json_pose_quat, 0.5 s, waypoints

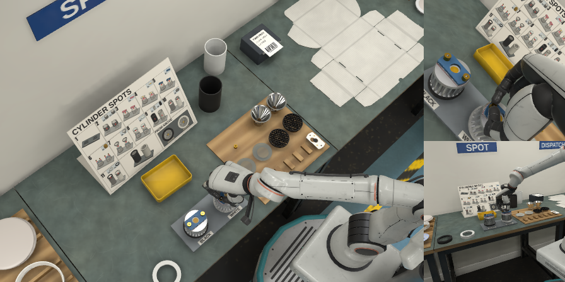R 490 217 87, 0 1 -100, 99 17 0, 0, tips 23 52 154, 26 79 156, 9 64 89, -14 60 80, -31 60 72. Base. Camera 214 678 1566, 26 -36 -89, -76 -65 4
{"arm": {"position": [0.490, 0.217, 0.087], "rotation": [0.002, -0.646, -0.763, -0.004], "gripper": 0.000, "thumb": [0.023, 0.052, 0.154], "index": [0.026, 0.079, 0.156], "middle": [0.009, 0.064, 0.089], "ring": [-0.014, 0.060, 0.080], "little": [-0.031, 0.060, 0.072]}, "base": [0.000, 0.000, 0.000]}

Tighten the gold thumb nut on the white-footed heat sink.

{"arm": {"position": [0.489, 0.217, 0.087], "rotation": [0.001, -0.856, -0.517, -0.001], "thumb": [0.025, 0.059, 0.151], "index": [0.028, 0.072, 0.153], "middle": [0.009, 0.064, 0.090], "ring": [-0.014, 0.060, 0.079], "little": [-0.030, 0.059, 0.073]}}
